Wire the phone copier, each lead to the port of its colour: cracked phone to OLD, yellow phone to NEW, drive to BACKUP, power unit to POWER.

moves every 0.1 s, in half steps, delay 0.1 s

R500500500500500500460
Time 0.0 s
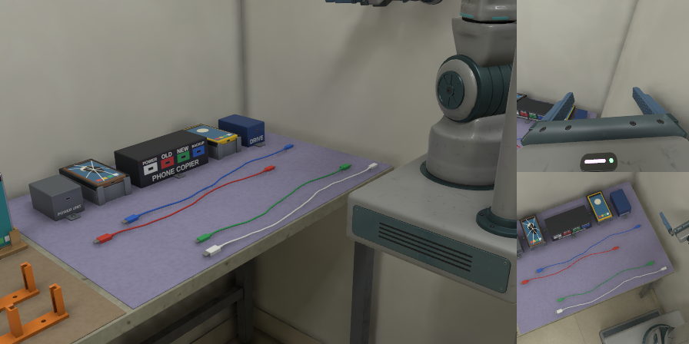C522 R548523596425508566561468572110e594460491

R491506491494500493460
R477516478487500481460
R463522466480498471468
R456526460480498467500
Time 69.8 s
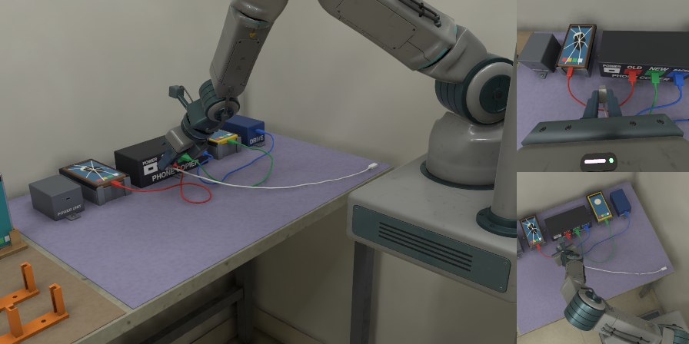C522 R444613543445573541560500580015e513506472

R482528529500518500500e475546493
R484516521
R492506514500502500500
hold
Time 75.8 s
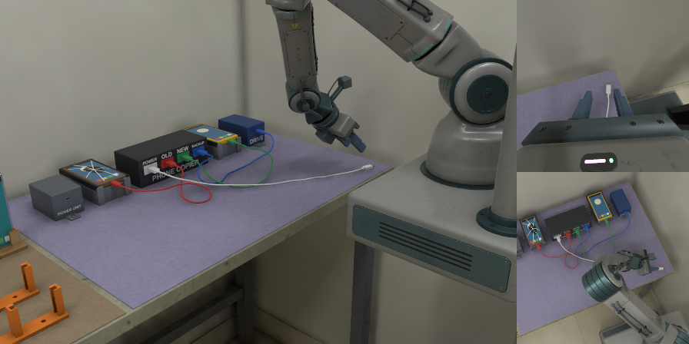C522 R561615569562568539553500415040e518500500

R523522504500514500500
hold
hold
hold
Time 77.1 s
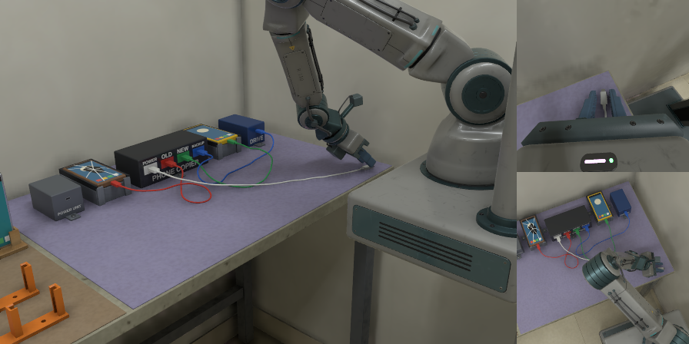C522 R567626570565568534547500412024e513510508

R500508500
hold
hold
R500500500500500500476
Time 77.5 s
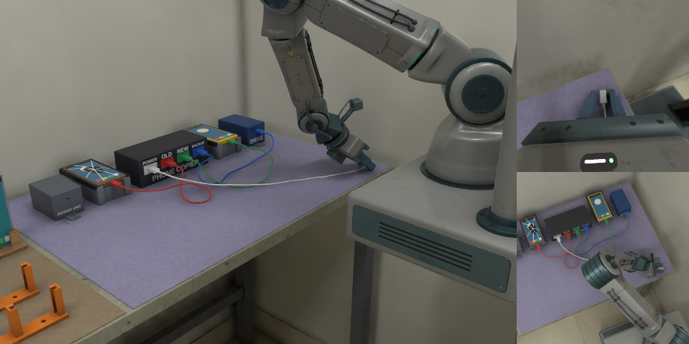C522 R567627570565568534547500412024e512511508

hold
hold
hold
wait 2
R493484497500498500500
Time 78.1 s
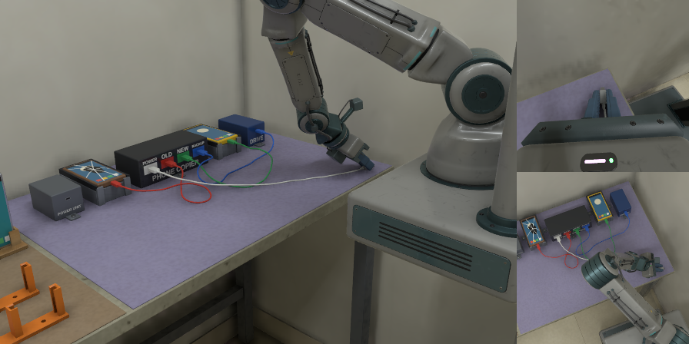C522 R567626570565568534547500412012e512511508

R485466493500496500500
R476448489500490500500
R469440486500482500500
R449440477500476500500
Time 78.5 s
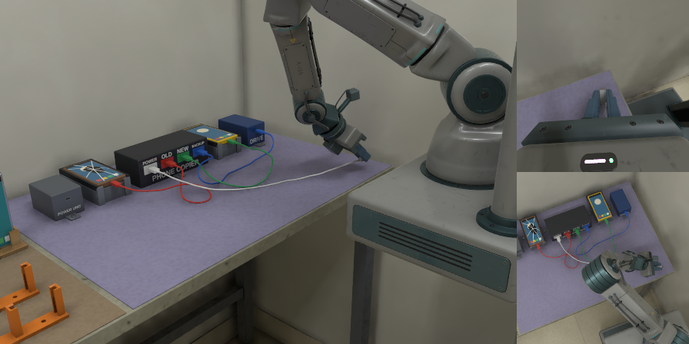C522 R561615568561569540556500417012e516501500

R431446469500472500500
R414466463501470498500
R404486459501468498500
R397498456500466500500
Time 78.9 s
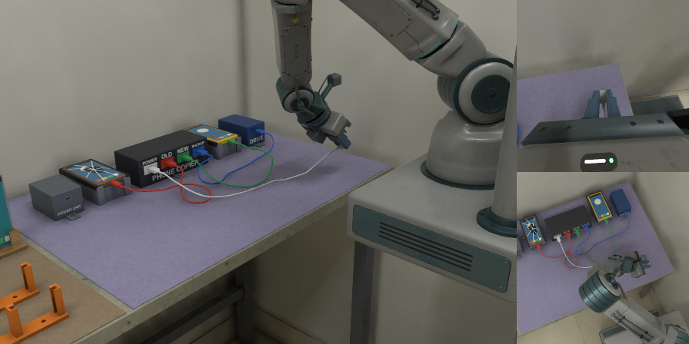C522 R545609561552568552571500430012e520494485

R395500455500466500500
R395500455499466502500
R395500455500466500500e503504444
R395500457500466500500e502508448
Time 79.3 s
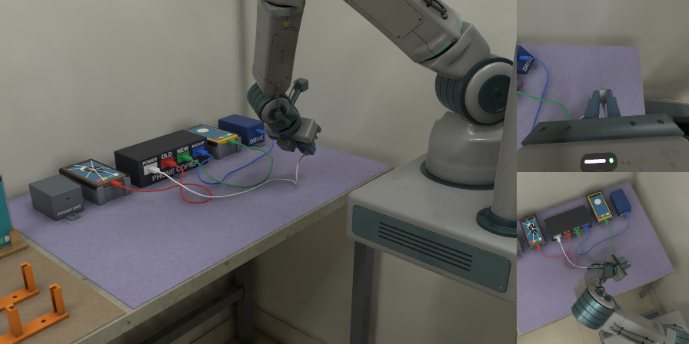C522 R520609550535568564588499452012e521494473

R395500455500466500500
R395500455499466502500
R396500457501466503500
R395500457500466500500
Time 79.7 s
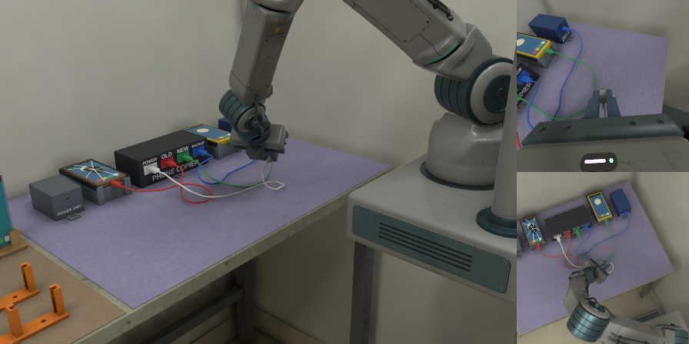C522 R500609542520568570596500472012e522495465

R393500456500466500500
R395500457500466500500
R395500457499464502500
R393500456499464502500
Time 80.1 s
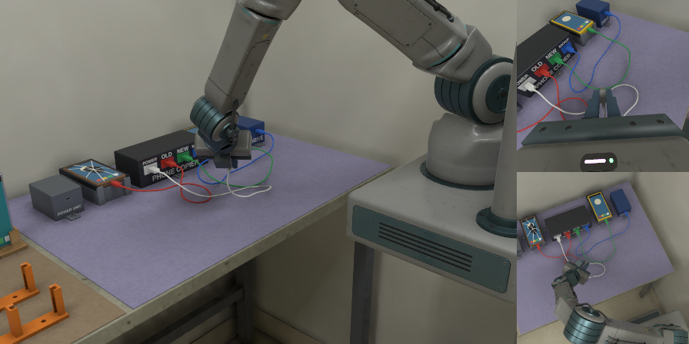C522 R475609531500569573600500501012e521498461

R393498456500464500500e491520481
R393498456502466501500e488522483
R393500456501466503500e486522492
R394500458499464502500e486522498
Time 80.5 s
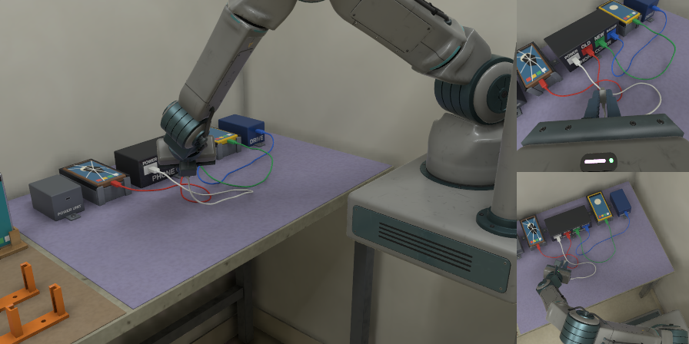C522 R454609523484568571597500523012e518503459

R394498458500464500500
R393498456500464500500
R392498458499464502500
R393500460499464502500
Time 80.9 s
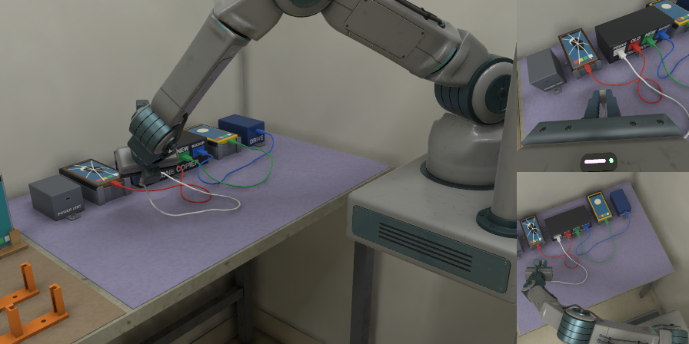C522 R429609512464568563586500550012e514508461

R397502462499466502500
R406510470499470502500
R417520484499472502500
R436532500500476500500
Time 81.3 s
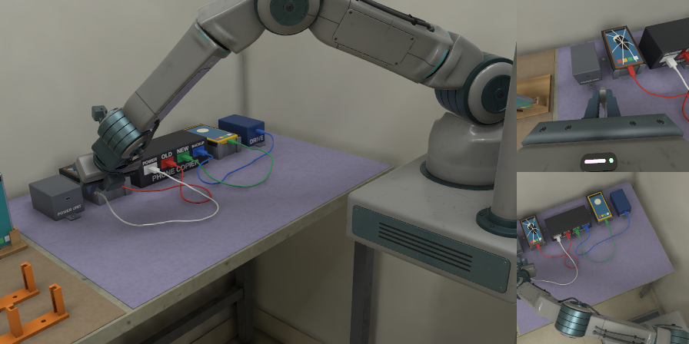C522 R409612507451569554574500568012e508516466

R456538511500482500500
R471530515499488502500
R479516517
R488504512
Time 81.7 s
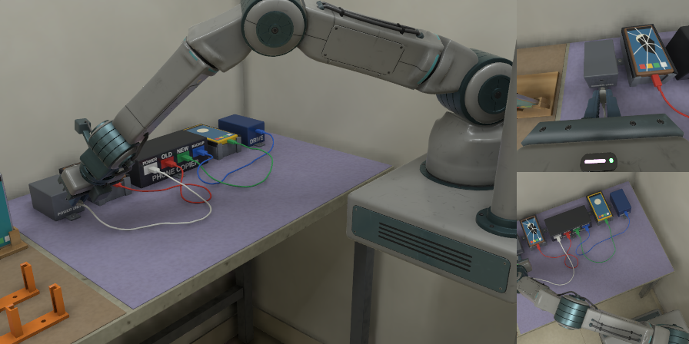C522 R403618509447568550569500573012e504524471

hold
hold
hold
R496500505503500499500
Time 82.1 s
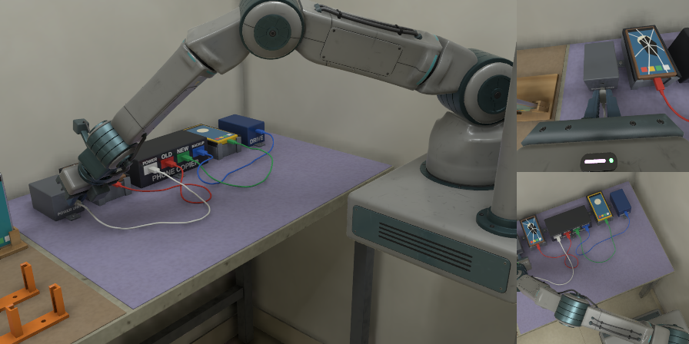C522 R403618510447568550569500573012e504524472

R491502509503498499500
R491502509
R493500506
R494498504
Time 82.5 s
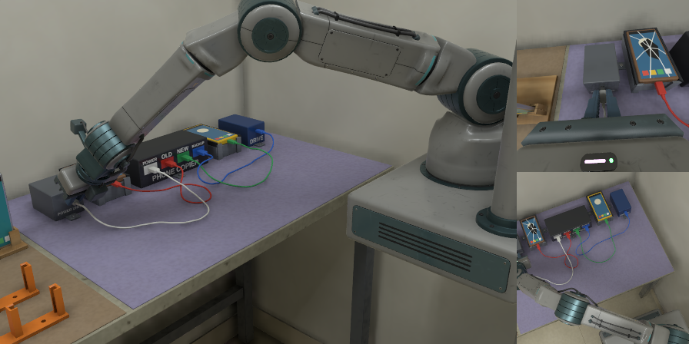C522 R401618511447568550568499573012e503526473

R494498508
R491498511
R486498516
R479496521
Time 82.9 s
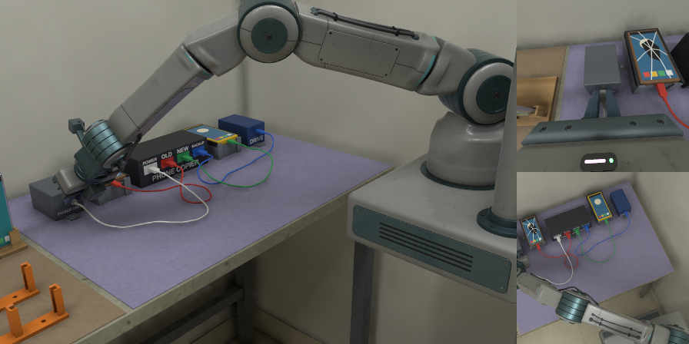C522 R401618512448569550568499573012e503527475

R473496525
R475496526
hold
R486496516
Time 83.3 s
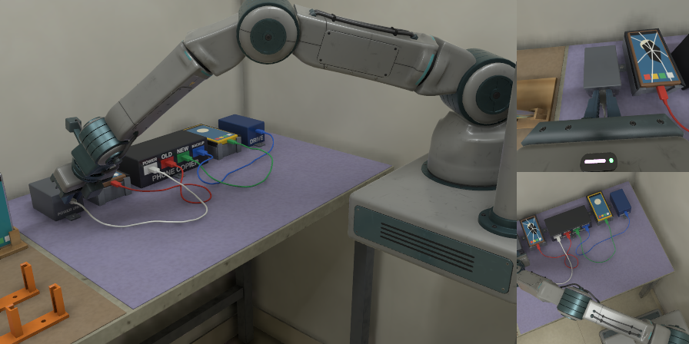C522 R400618513448570549568499573012e502528478

R494498508e501500478
R501498503
R504498500
R504498500
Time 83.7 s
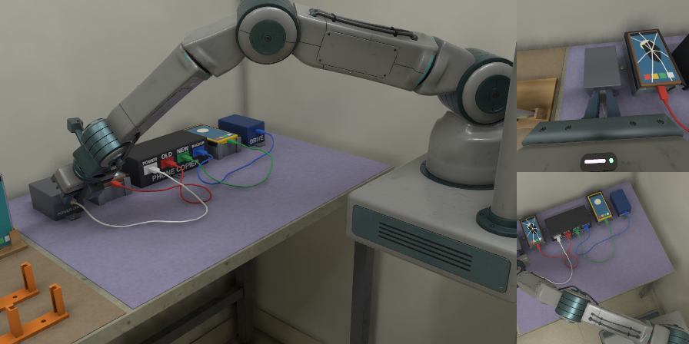C522 R400618513446569549568500574012e503527475

R504498500
hold
R504498500
R504498500500500500516
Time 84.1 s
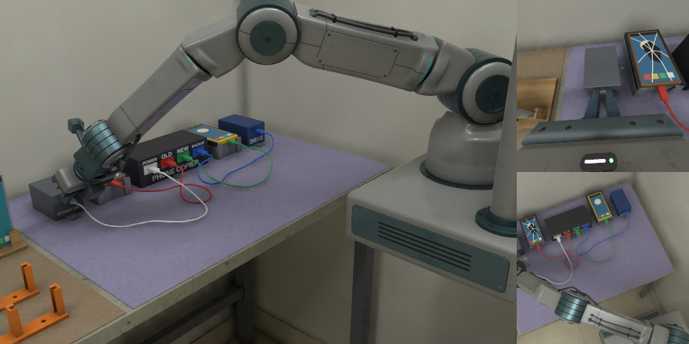C522 R400618513446568550568500573012e503527474

hold
hold
R501498498
R501498498
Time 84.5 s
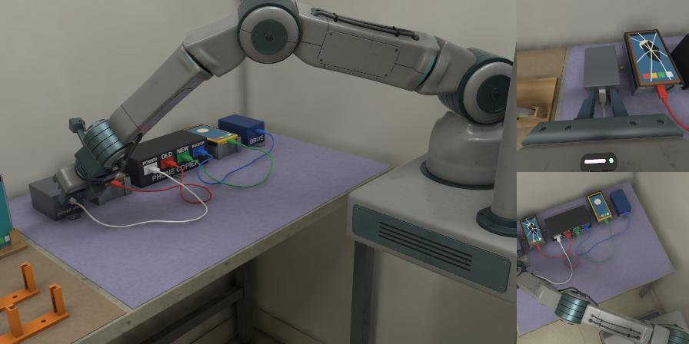C522 R400618512446568550568500574028e503526474

R508482493
R517464488
R524444480
R532432473
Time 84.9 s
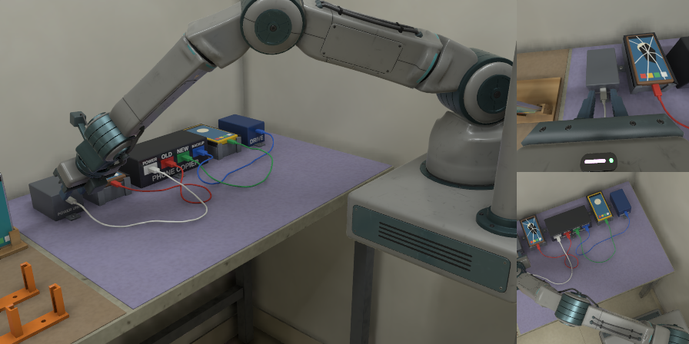C522 R404609509446568549568500574028e506519471

R538424465
R542420460
R545420459
R545422459
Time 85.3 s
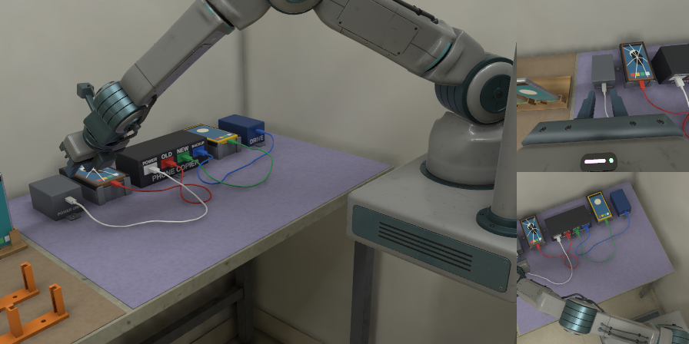C522 R412594501446568549567500574028e515503467

R544426461501502498500
R540430461e549448485
R534442469
R527456475
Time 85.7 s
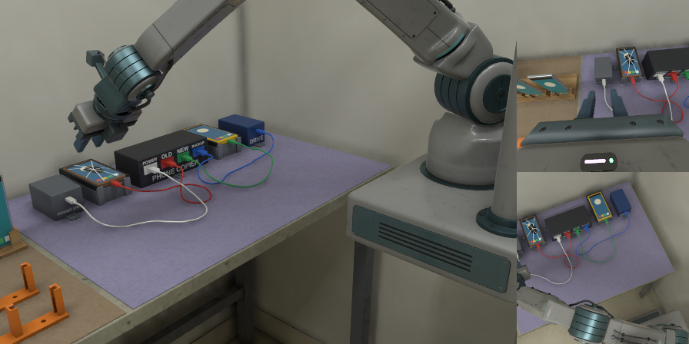C522 R420580493447568550568499573028e525491464

R514474489
hold
hold
hold
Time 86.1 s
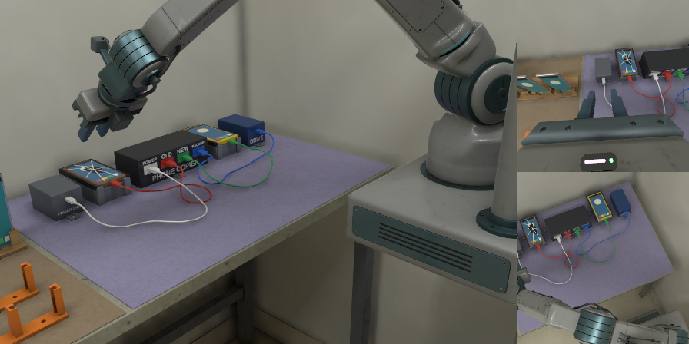C522 R422577492447568550568499573028e528489464

hold
hold
hold
hold
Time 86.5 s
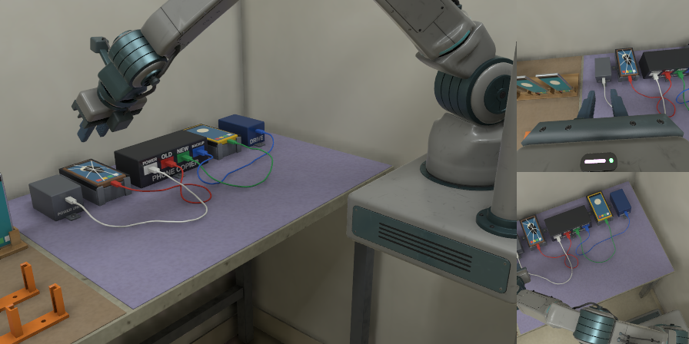C522 R422577492447568550568499573028e528489464

hold
hold
hold
hold
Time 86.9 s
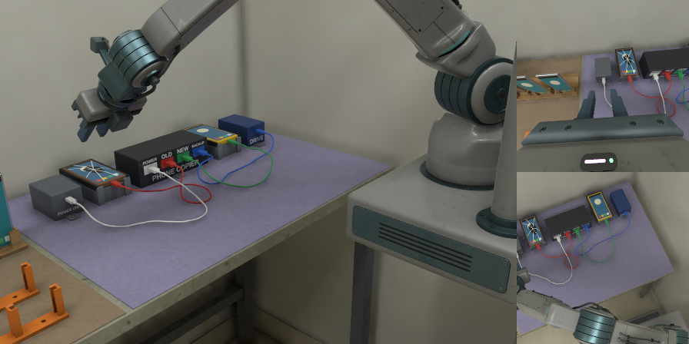C522 R422577492447568550568499573028e528489464

done
